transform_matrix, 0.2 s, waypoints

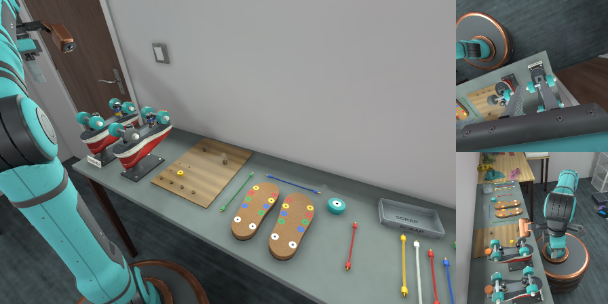R 377 419 1205, 0 0 -100, 30 95 0, 34. Camera -88 -463 1413, 74 33 -59, 37 -93 -5
matrix: -0.953 0.301 -0.005 0.377 0.301 0.953 0.004 0.419 0.006 0.003 -1.000 1.205; gripper: 0.034

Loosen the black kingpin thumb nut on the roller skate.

matrix: -0.861 0.508 0.003 0.413 0.508 0.861 0.000 0.371 -0.002 0.002 -1.000 1.201
